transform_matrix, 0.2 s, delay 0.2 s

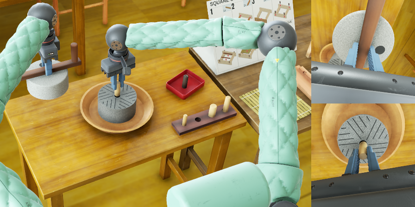R 818 -204 938, 0 0 -100, 0 100 0, 18. L 920 11 1028, 0 0 -100, 99 -12 0, 24. Camera -312 531 2189, 55 -45 -70, -57 -82 8
right matrix: -1.000 -0.001 -0.002 0.818 -0.001 1.000 -0.002 -0.204 0.002 -0.002 -1.000 0.938; gripper: 0.018
left matrix: 0.116 0.993 -0.002 0.920 0.993 -0.116 0.002 0.011 0.002 -0.002 -1.000 1.028; gripper: 0.024

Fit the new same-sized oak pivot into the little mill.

right matrix: -1.000 -0.001 -0.001 0.817 -0.001 1.000 -0.002 -0.205 0.001 -0.002 -1.000 0.922; gripper: 0.000
left matrix: 0.116 0.993 -0.001 0.919 0.993 -0.116 0.002 0.011 0.002 -0.002 -1.000 1.040; gripper: 0.000
